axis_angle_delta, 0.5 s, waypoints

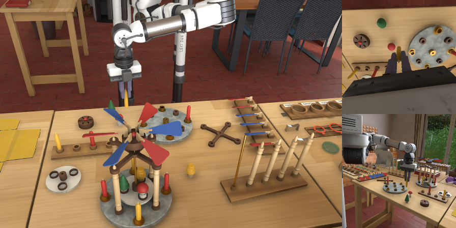R 585 -59 134, 1 0 -100, -39 92 0, 13. Base. Camera 1466 88 703, -80 2 -59, -1 100 5

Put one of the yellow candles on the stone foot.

position: -5.6 10.7 -0.9; rotation: 0.10 0.99 0.14 0.3; gripper: 0.9
base: 0.0 0.0 0.0
